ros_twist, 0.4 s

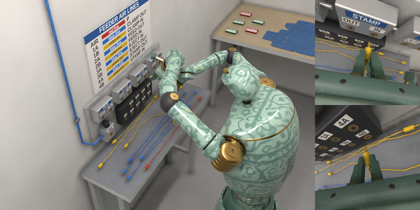R 630 -139 124, 63 31 -71, -1 -91 -41, 13. L 633 -94 275, 63 -7 -77, 1 -100 9, 13. Base. Camera -121 1106 1311, 40 -64 -66, -86 -51 -3

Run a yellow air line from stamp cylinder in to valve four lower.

right_twist: {linear: {x: 0.031, y: 0.000, z: -0.046}, angular: {x: 0.02, y: -0.01, z: -0.01}}
right_gripper: {position: 0.000}
left_twist: {linear: {x: 0.036, y: -0.018, z: -0.035}, angular: {x: 0.01, y: 0.00, z: -0.01}}
left_gripper: {position: 0.000}
cmd_vel: {linear: {x: 0.000, y: 0.000}, angular: {z: 0.000}}
